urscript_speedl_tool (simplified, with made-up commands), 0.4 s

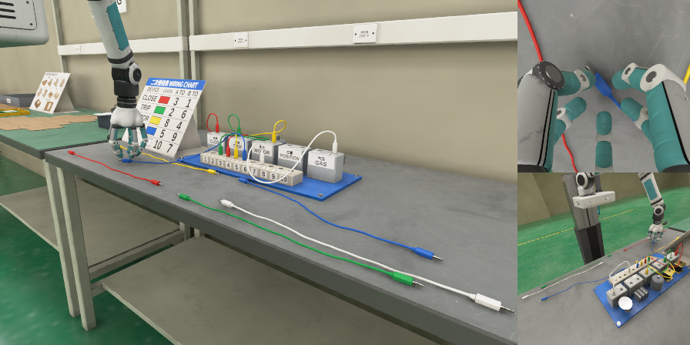R -431 265 1088, -9 100 1, 98 9 -18, 39, tips 0 -28 146, 26 -8 147, 16 22 147, -16 22 147, -26 -9 147. Camera 302, 0 29 96, 100 -2 0

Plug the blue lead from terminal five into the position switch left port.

speedl(in_tool([-0.001, 0.006, 0.052, 0.00, 0.00, 0.00]), a=5)
rq_move(198)
set_thumb([0.000, 0.000, 0.000])
set_index([-0.008, 0.001, 0.000])
set_middle([-0.006, -0.008, 0.000])
set_ring([0.005, -0.008, 0.000])
set_little([0.009, 0.003, -0.001])
